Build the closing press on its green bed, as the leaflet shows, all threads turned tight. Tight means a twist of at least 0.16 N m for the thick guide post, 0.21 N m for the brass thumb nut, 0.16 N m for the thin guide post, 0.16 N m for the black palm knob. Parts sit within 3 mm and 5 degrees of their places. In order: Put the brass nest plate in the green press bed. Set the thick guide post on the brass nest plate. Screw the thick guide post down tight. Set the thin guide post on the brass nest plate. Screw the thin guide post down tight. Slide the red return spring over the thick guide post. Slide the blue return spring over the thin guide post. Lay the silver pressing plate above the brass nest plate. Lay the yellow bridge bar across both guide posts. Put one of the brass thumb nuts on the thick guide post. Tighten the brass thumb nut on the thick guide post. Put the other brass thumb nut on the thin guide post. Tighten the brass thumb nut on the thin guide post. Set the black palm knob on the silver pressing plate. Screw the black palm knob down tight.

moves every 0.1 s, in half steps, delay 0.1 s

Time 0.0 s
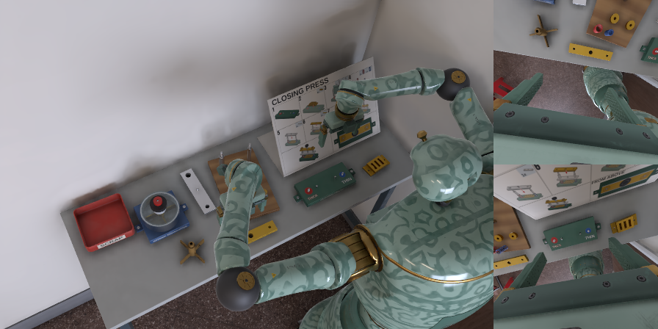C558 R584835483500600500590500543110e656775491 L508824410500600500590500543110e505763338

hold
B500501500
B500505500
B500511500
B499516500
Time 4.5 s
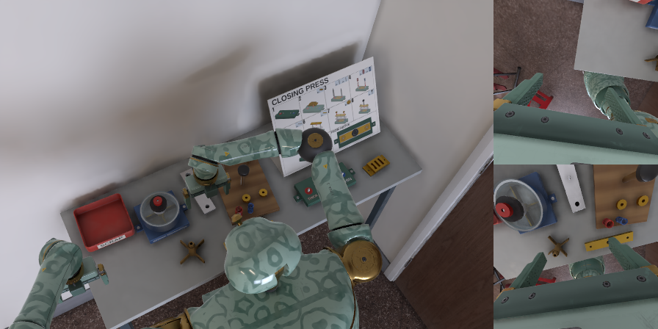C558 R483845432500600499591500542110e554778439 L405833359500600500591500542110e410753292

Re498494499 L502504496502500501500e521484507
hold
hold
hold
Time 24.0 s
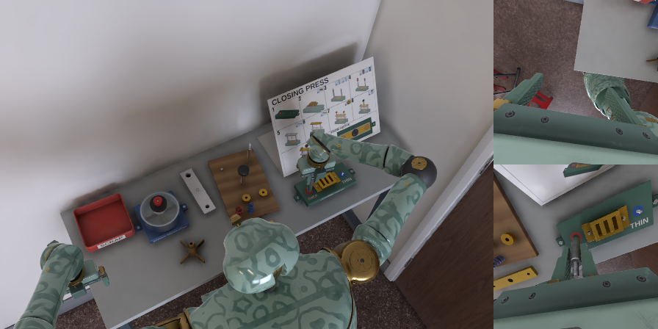C558 R566869464500600501598500521017e627794428 L405834359500600500591500542110e413751292

R503500499500616500500
R501500498500616500500
R501500498500616500500
R501500498500616500500
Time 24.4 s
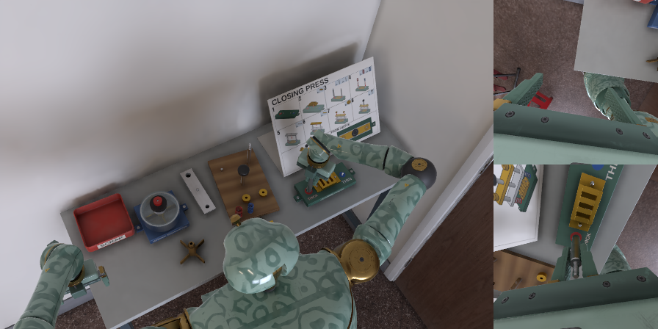C558 R567869464501600501578500438017e627795428 L405834359500600501591500542110e413751292

R501500498500618500500
R501500498500618500500
R501500498500616500500e496502503
R501500498500616500500
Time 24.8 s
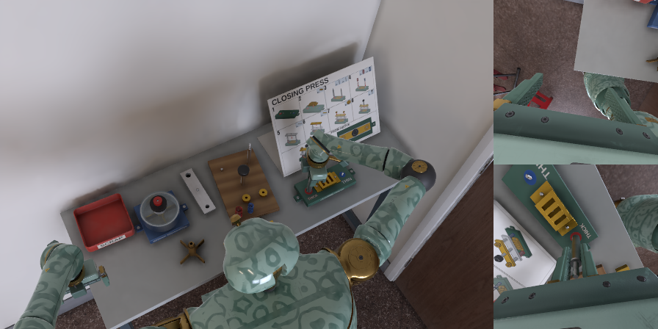C558 R567869464501600500500500400017e627798428 L405834359500600501591500542110e413751292

R501500498500616500500
R500500500500616500500
R500500500500618500500
R500500500500618500500
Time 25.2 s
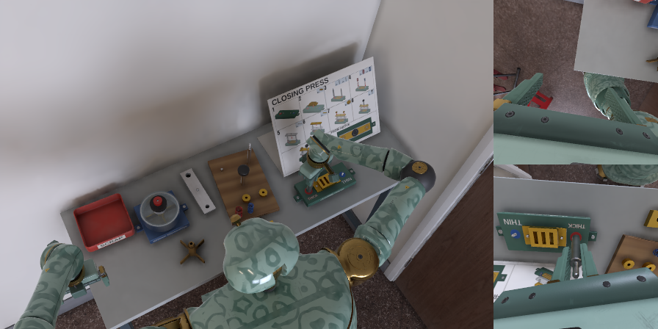C558 R566869464501600499416500446017e628799428 L405834359500600501591500542110e413751292

R500500500500616500500
R500500500500616500500e500504500
R500500500500616500500
R500500500500616500500
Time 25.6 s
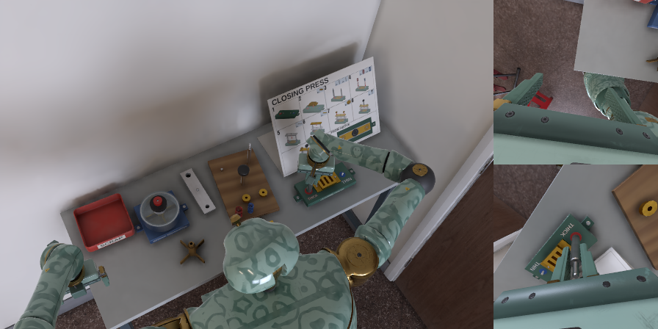C558 R566869464500600499402500521017e628801427 L405834359500600501591500542110e413751292

R502500501500618500500
R502500501500618500500
R502500501500616500500
R502500501500616500500e500502500
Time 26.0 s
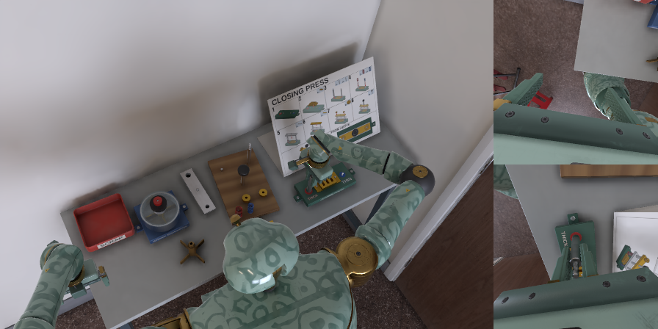C558 R566869464500600500455500589017e628803427 L405834359500600501591500542110e413751292

R502500501500616500500
R502500501500616500500
R502500501500608500500
R503500499500568500500
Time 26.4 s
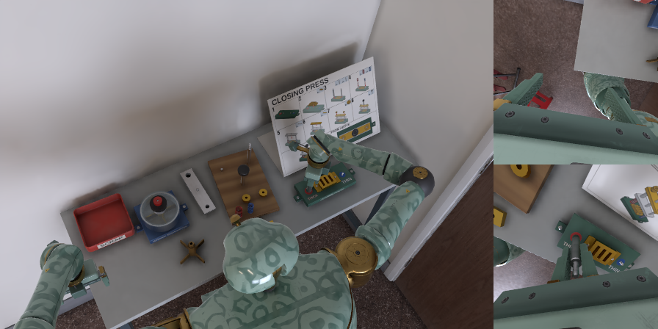C558 R566869464500600500550500587017e629805427 L405834359500600500591500542110e413751292

R503500499500524500500
hold
hold
R501502498500498500512
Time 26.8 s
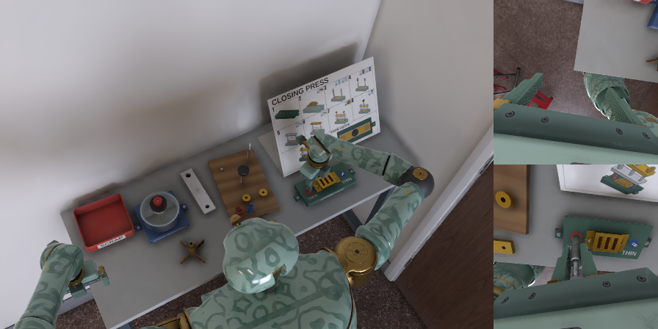C558 R566869464500600500567500575017e629805427 L405834359500600501591500542110e413751292

hold
hold
R500498500
R500498500500476500500
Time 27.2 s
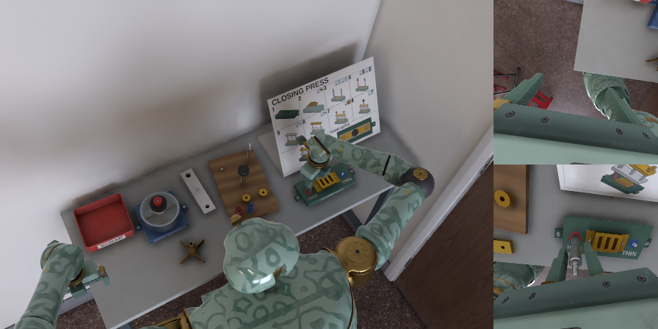C558 R566869464500600500566500575029e629805427 L405834359500600500591500542110e413751292

R500498500500432500500
R501500498501402498500
R501500498501392498500e499486502
R500498500500392500500
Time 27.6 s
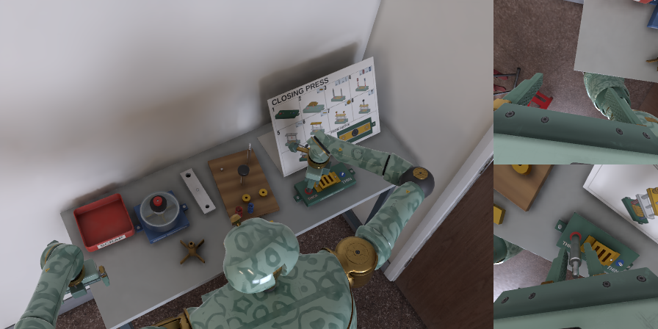C558 R566869464500600500518500598029e629805427 L405834359500600500591500542110e413751292

R500498500500392500500
R501500498500392500500
R501498498500392500500
R500498500501392498500
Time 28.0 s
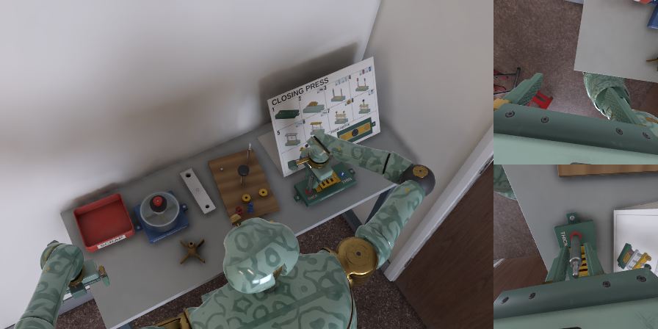C558 R567869464500600500439500580029e628802427 L405834359500600500591500542110e413751292

R500500500501392498500e499488502
R500500500500392500500
R500498500500392500500
R501498498500392500500
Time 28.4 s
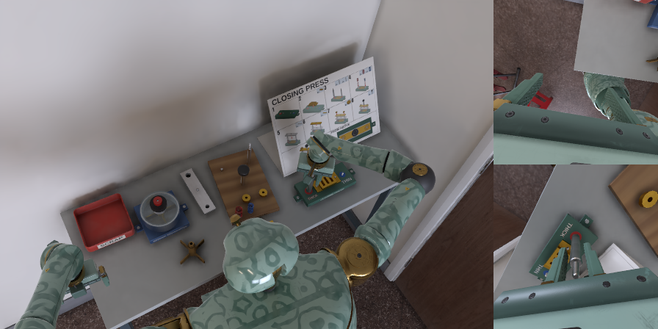C558 R566869464501600500400501509029e628801427 L405834359500600500591500542110e413751292

R501498498500392500500
R501500498500392500500e497488501
R500500500500392500500
R500500500500392500500
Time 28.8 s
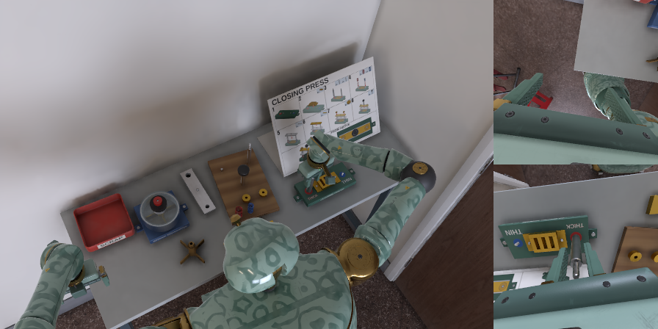C558 R566869464500600500426501433029e628799427 L405834359500600501591500542110e413751292

R501500498500392500500
R500498500500392500500
R500498500500392500500
R500498500500392500500e496488503
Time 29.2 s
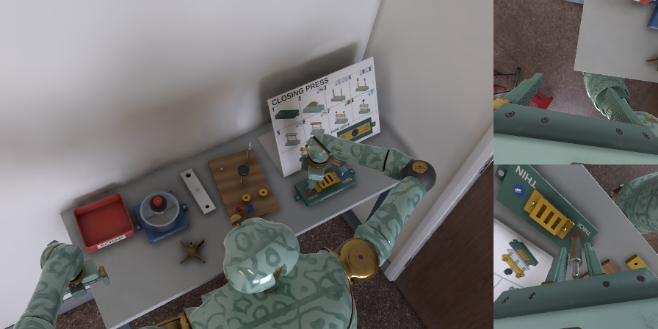C558 R566869464500600500510500400029e627797428 L405834359500600501591500542110e413751292

R500498500500392500500
R501500498500390500500
R501500498500390500500
R501500498500392500500
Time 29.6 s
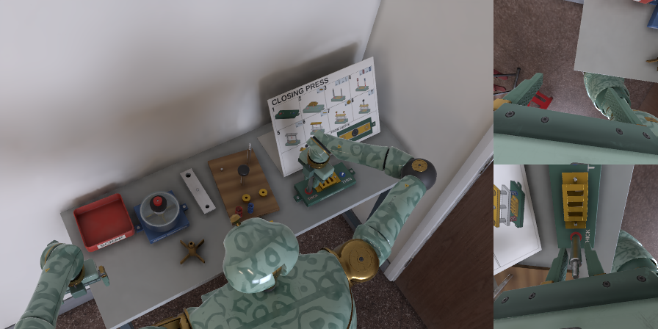C558 R567869464500600500580500441029e627795428 L405834359500600500591500542110e413751292

R500498500500392500500
R500498500501392498500e494486503
R500500500501392498500
R500498500500418500500
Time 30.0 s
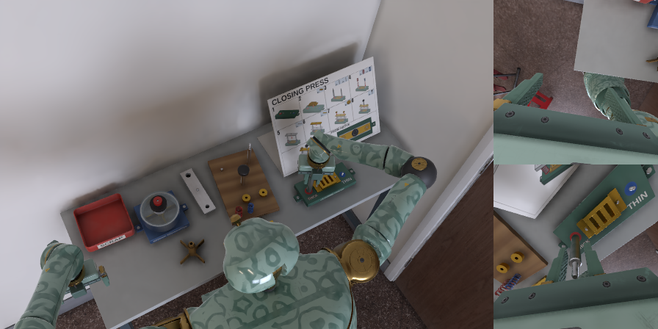C558 R566869464501600501598499519029e626793428 L405834359500600501591500542110e413751292

R500500500498462499500
R500500500500490500500
hold
R501498498
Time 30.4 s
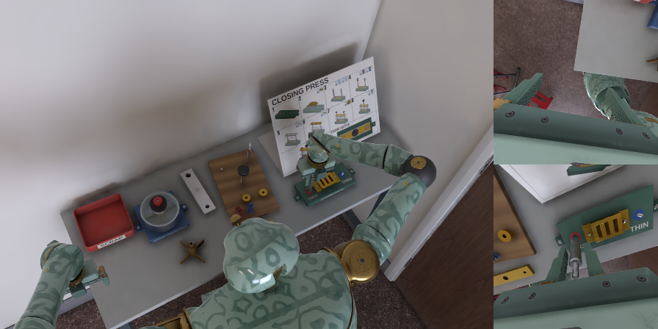C558 R566869464500600500593499536029e626793428 L405834359500600500591500542110e413751292

R501498498500502500471
hold
R500498500500500500500
hold
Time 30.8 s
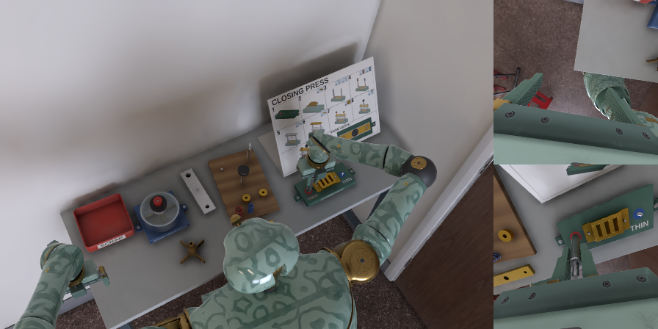C558 R566869464501600500594499535017e626793428 L405834359500600501591500542110e413751292

R502500501500526500500
R502500501500574500500
R502500501500606500500
R502500501500616500500
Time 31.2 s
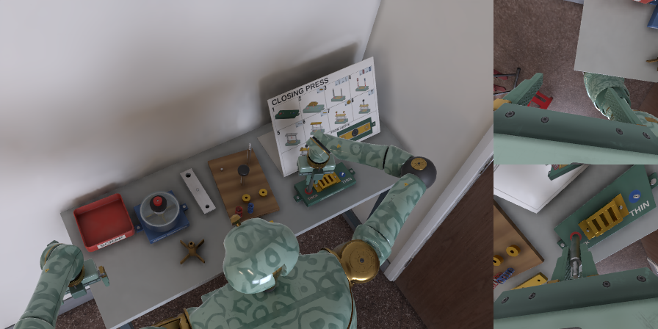C558 R566869464501600500600499500017e626794428 L405834359500600501591500542110e413751292

R503500499500618500500e500502500
R503500499500618500500
R503500499500618500500
R503500499500618500500
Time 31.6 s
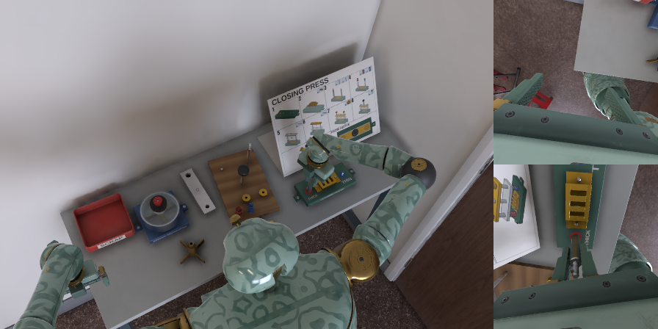C558 R566869464501600500554500416017e627796428 L405834359500600501591500542110e413751292

R503500499500618500500
R503500499500618500500
R503500499500618500500
R503500499500618500500
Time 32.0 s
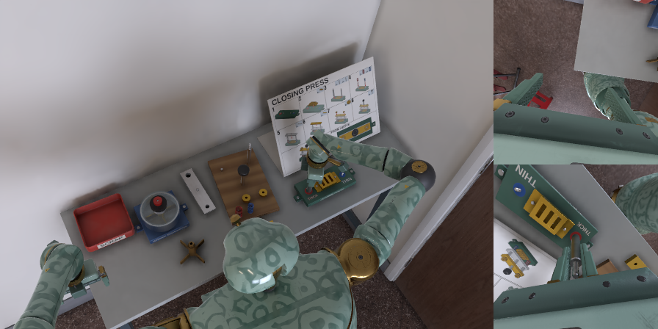C558 R566869464501600500468500405017e627798428 L405834359500600500591500542110e413751292

R503500499500618500500e500502500
R501500498500618500500
R501500498500618500500
R501500498500616500500
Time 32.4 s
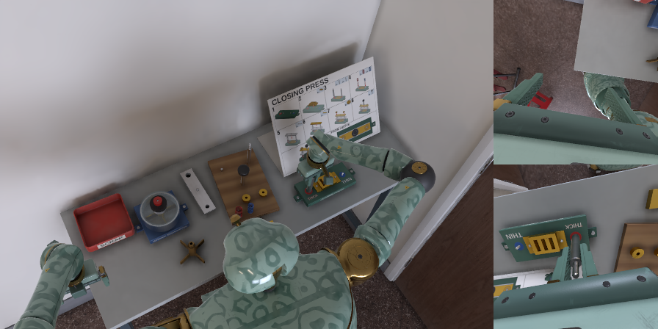C558 R566869464500600500410500456017e627799428 L405834359500600500591500542110e413751292

R501500498500616500500
R501500498500616500500
R501500498500616500500
R501500498500618500500e500502500
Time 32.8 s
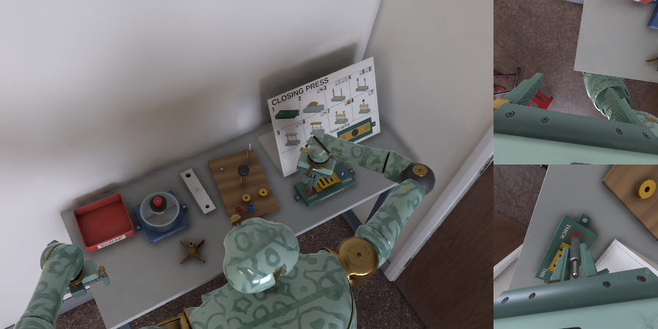C558 R566869464500600500414500552017e628802427 L405834359500600500591500542110e413751292

R501500498500618500500
R501500498500616500500
R501500498500616500500
R501500498500616500500
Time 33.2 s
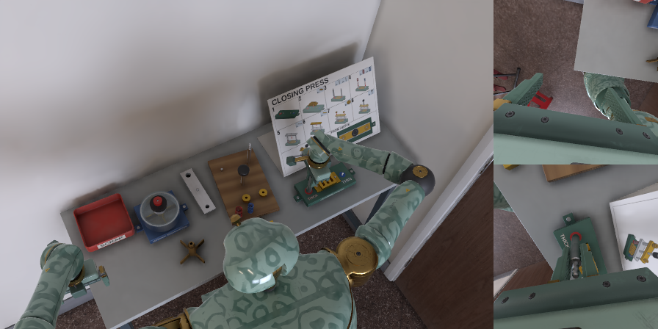C558 R566869464500600500476500597017e628803427 L405834359500600500591500542110e413751292

R500500500500616500500
R500500500500618500500
R500500500500590500500
R500500500500542500500e499494502
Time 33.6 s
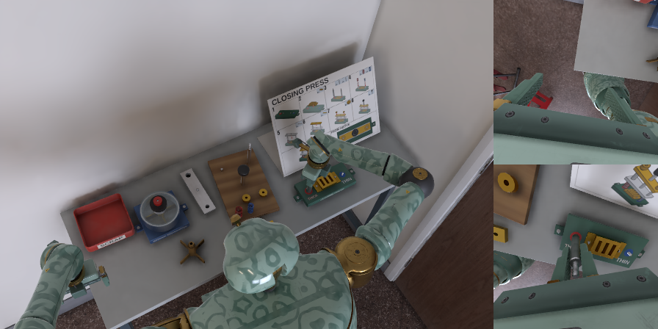C558 R566869464500600500558500581017e628805427 L405834359500600501591500542110e413751292

hold
hold
R500500500500500500500
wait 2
R500500500500500500512
hold
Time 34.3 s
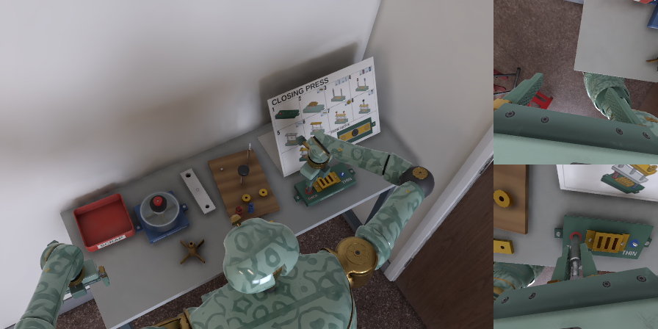C558 R566869464500600500566500575017e628804427 L405834359500600501591500542110e413751292

hold
R501498498
R501498498500476500500
R500498500500432500500
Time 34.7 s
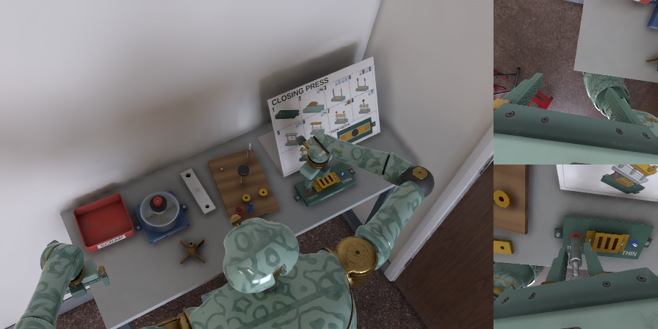C558 R566869464500600500565500576029e628804427 L405834359500600500591500542110e413751292

R500500500500402500500
R501500498500392500500
R501500498500390500500
R500498500500392500500
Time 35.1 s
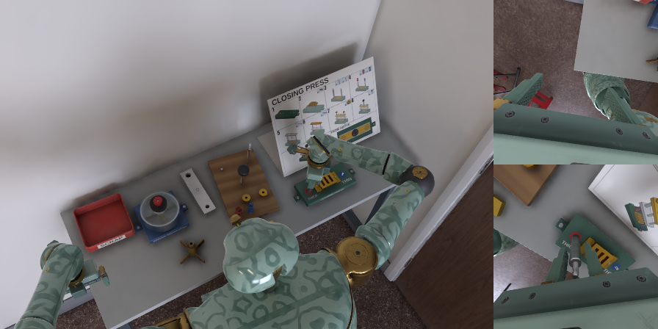C558 R566869464500600500507500600029e628804427 L405834359500600500591500542110e413751292

R500498500500392500500
R501500498500392500500e496486503
R501500498500392500500
R500498500500392500500
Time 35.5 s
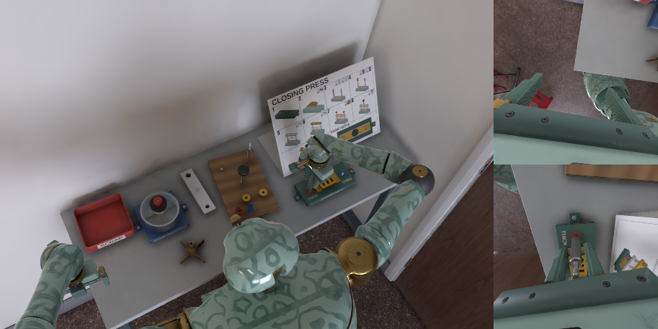C558 R567869464500600500431500573029e628802427 L405834359500600500591500542110e413751292

R500498500500392500500
R500498500502392501500
R501500498500392500500
R501500498500392500500
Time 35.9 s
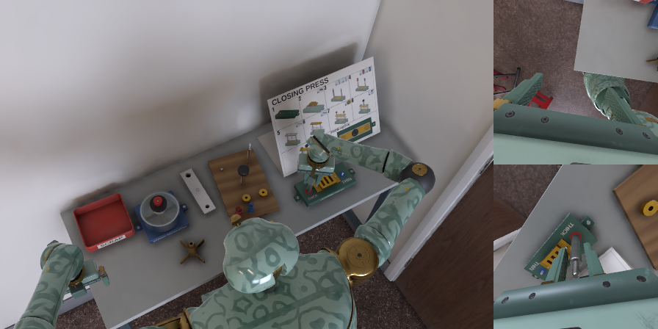C558 R566869464500600500400500499029e628800427 L405834359500600500591500542110e413751292

R500498500500392500500e496488503
R501498498500392500500
R500498500500392500500
R500500500500392500500
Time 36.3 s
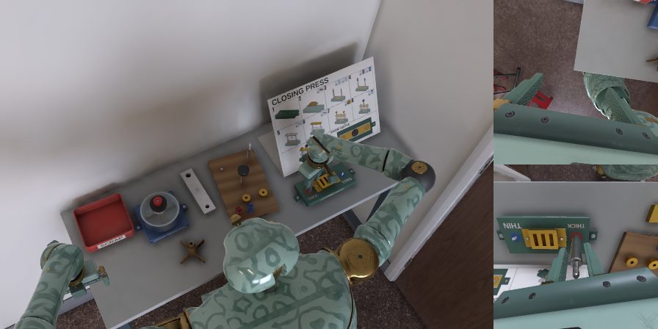C558 R566869464501600500433500425029e627798428 L405834359500600500591500542110e413751292

R500500500500392500500
R501500498500392500500e500488500
R501498498499392502500
R500498500500392500500
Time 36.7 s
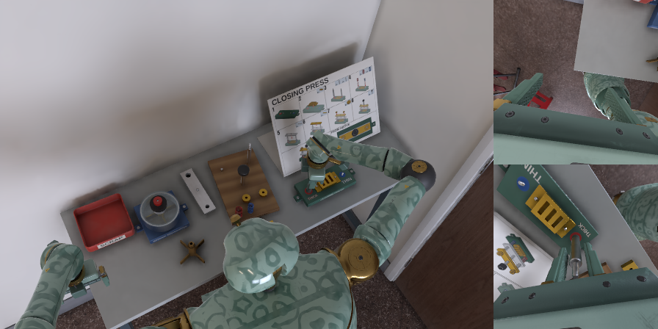C558 R567869464501600500510500400029e627797428 L405834359500600500591500542110e413751292

R500498500500392500500
R500500500500392500500
R500500500500392500500
R500498500500392500500e497486501
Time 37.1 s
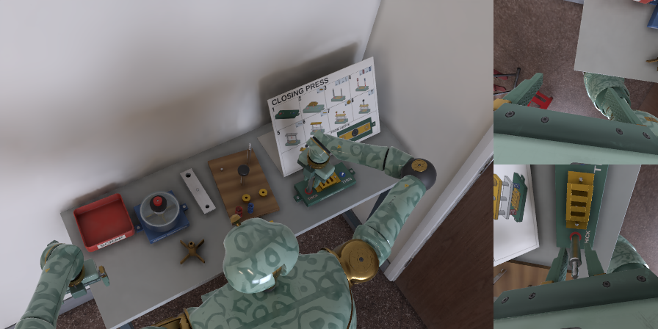C558 R566869464500600500586500448029e627795428 L405834359500600501591500542110e413751292

R501498498500392500500
R501500498500392500500
R501500498500416500500
R500498500500460500500
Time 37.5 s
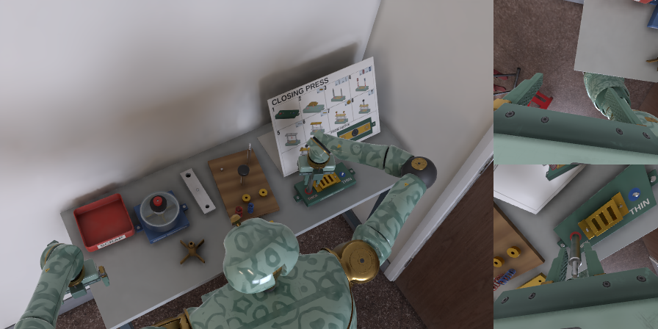C558 R567869463500600500597500526029e627793428 L405834359500600501591500542110e413751292

R500498500
hold
hold
R500500500500500500471
hold
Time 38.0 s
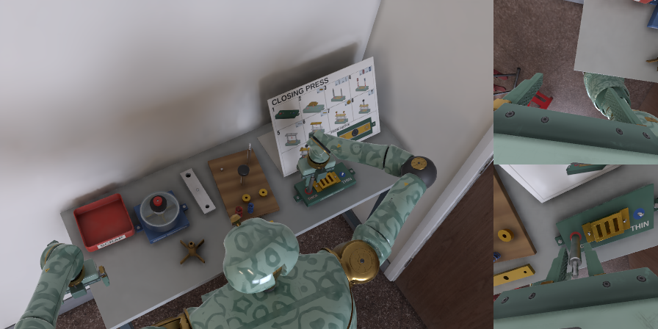C558 R567869464500600500594500535029e626793428 L405834359500600500591500542110e413751292

hold
hold
R503500499500526500500
R501500498500574500500
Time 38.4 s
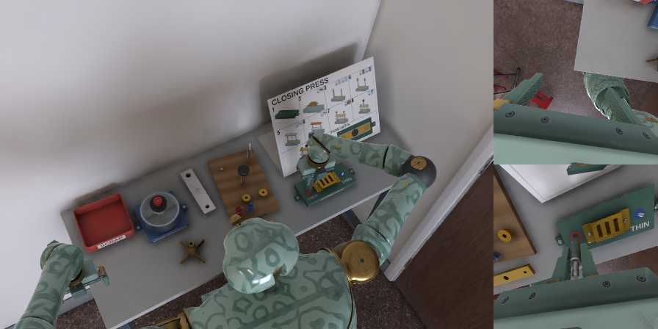C558 R566869464500600500593500536017e626793428 L405834359500600501591500542110e413751292

R501500498500606500500
R501500498500616500500e500502500
R501500498500618500500
R501500498500616500500
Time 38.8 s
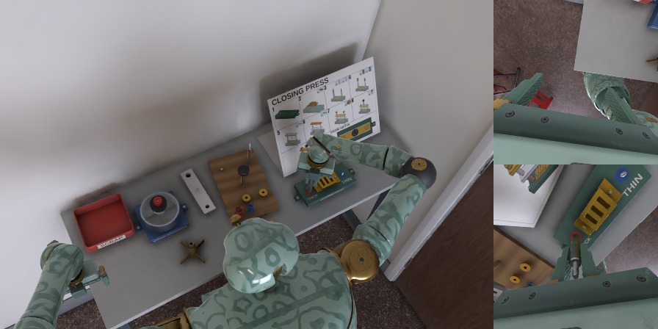C558 R566869464500600500590500456017e627795428 L405834359500600501591500542110e413751292

R503500499500616500500
R501500498500616500500
R501500498500618500500
R501500498500618500500
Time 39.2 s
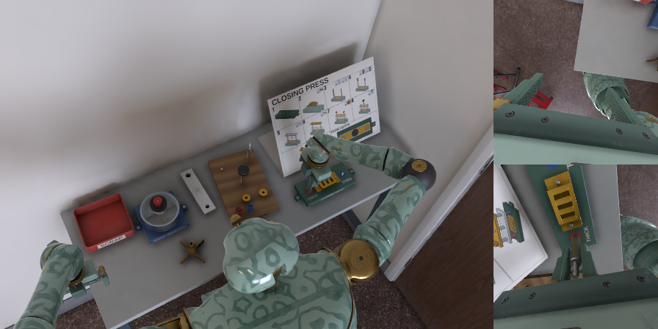C558 R566869464500600500533500406017e627797428 L405834359500600500591500542110e413751292

R501500498500616500500
R501500498500616500500e500502500
R501500498500616500500
R501500498500616500500
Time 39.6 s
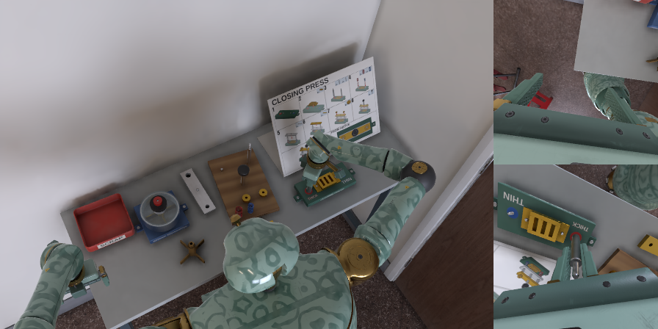C558 R566869464501600500438500421017e627799428 L405834359500600500591500542110e413751292

R501500498500616500500
R501500498500618500500
R501500498500618500500
R501500498500616500500
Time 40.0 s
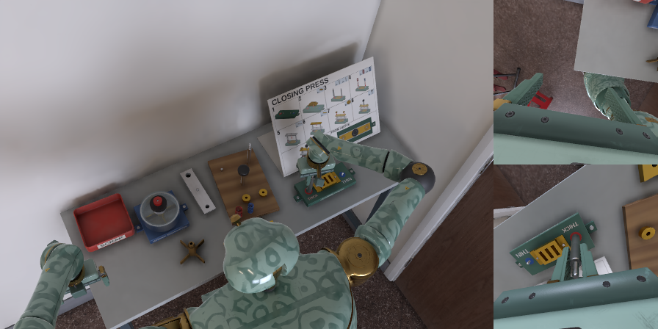C558 R566869464501600500401501488017e628800427 L405834359500600500591500542110e413751292

R501500498500616500500e500502500
R501500498500616500500
R501500498500616500500
R501500498500616500500
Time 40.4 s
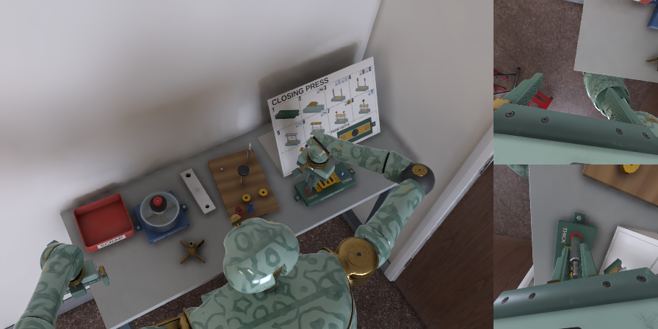C558 R566870464500600500428500569017e628802427 L405834359500600500591500542110e413751292

R501500498500618500500
R501500498500618500500
R501500498500616500500e500502500
R501500498500616500500
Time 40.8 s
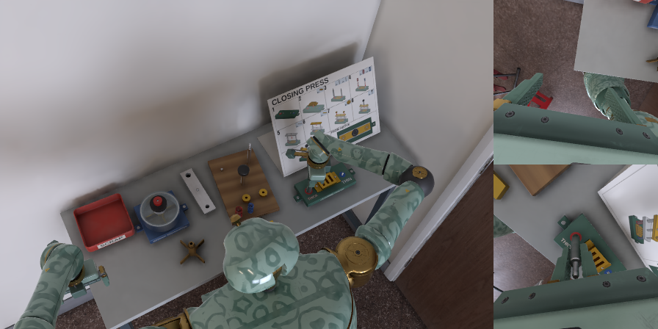C558 R566870464500600500509500600017e628804427 L405834359500600500591500542110e413751292

R501500498500590500500
R503500499500542500500
hold
hold
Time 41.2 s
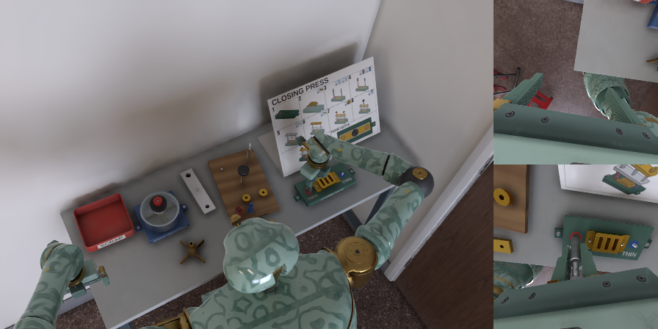C558 R566870464500600500566500575017e628805427 L405834359500600500591500542110e413751292

hold
R501498498500500500512
hold
hold
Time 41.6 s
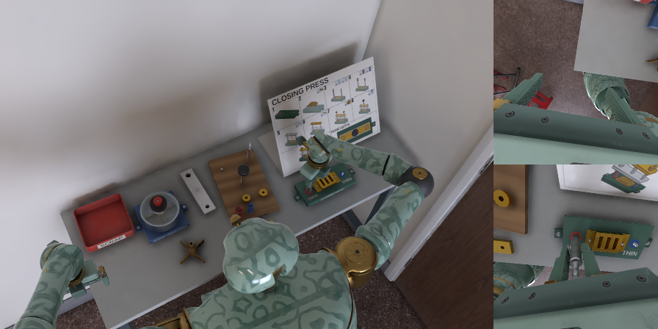C558 R567870464500600500567500575029e628805427 L405834359500600500591500542110e413751292

hold
R499500502500472500500
R500500500500426500500
R500498500500394500500
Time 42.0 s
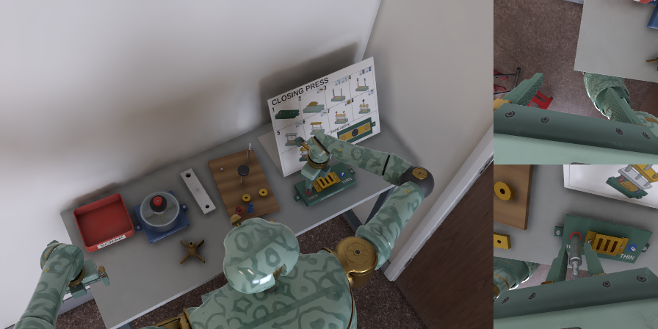C558 R567870464500600500545500589029e628805427 L405834359500600500591500542110e413751292

R500498500500384500500
R501500498500384500500
R501500498500384500500e499486502
R501500498500382500500
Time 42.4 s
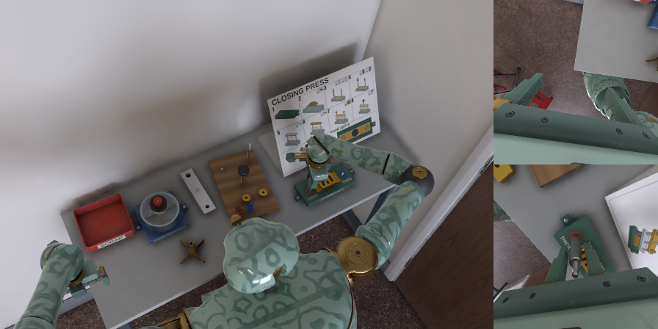C558 R567870464500600499470501595029e628804427 L405834359500600500591500542110e413751292

R500498500500382500500
R500498500500384500500
R500498500502384501500
R500500500500384500500
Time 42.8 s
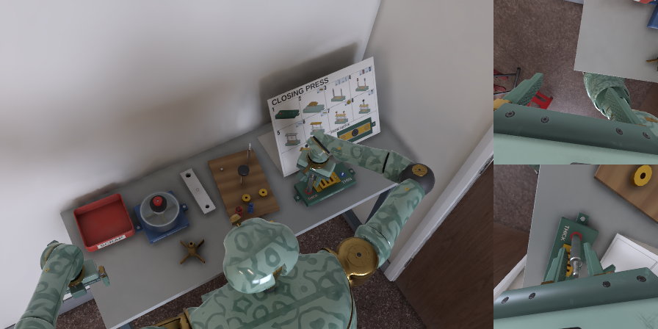C558 R566869464501600500407501536029e628801427 L405834359500600500591500542110e413751292

R500500500500384500500e496486503
R500498500500384500500
R501498498500384500500
R501500498500382500500
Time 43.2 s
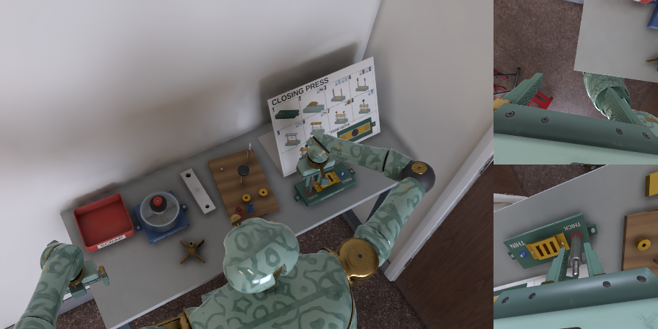C558 R566869464501600500413501450029e627799428 L405834359500600501591500542110e413751292

R500500500500382500500
R500500500500384500500
R500498500500384500500e500488500
R501498498500384500500
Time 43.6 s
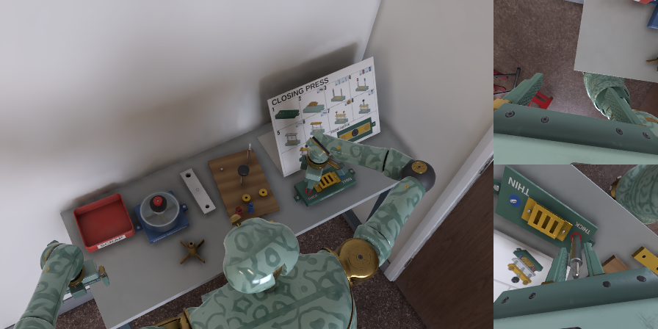C558 R566870464501600500485500401029e627798428 L405834359500600501591500542110e413751292

R501498498498384499500
R500500500498384499500
R500500500499384502500
R500498500499382502500e497486501
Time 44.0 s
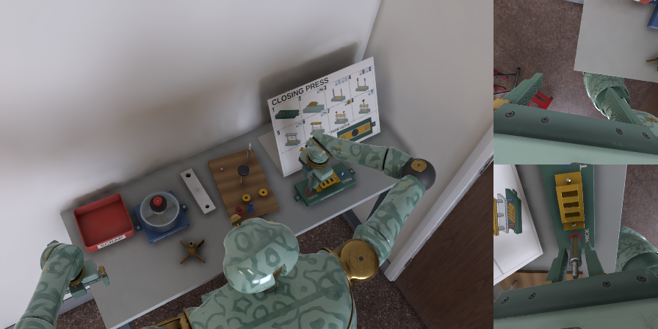C558 R566870464501600500567499426029e627796428 L405834359500600501591500542110e413751292

R501498498500382500500
R500498500500384500500
R500500500500384500500
R500500500500410500500
